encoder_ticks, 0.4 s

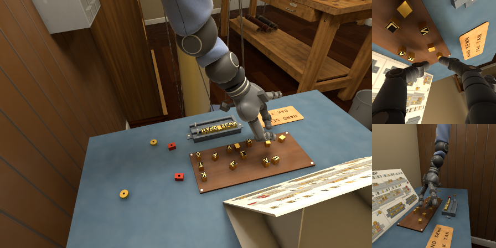R joints -6 105 -71 113 21 1 7, 385 -700 85, 54 20 -82, -3 98 22, 72, tips 0 -21 177, 15 20 178, -15 125 156. Torso joints 884. Base. Camera 353 -1179 528, -34 65 -68, 92 38 -10
1984,3241,1245,3328,2288,2063,2127,72,0,-21,177,15,20,178,-15,125,156,884,0,0,2048

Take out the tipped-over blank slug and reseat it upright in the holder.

1976,3253,1435,3357,1898,1996,2210,72,0,-22,177,15,20,178,-15,127,155,884,0,0,2048
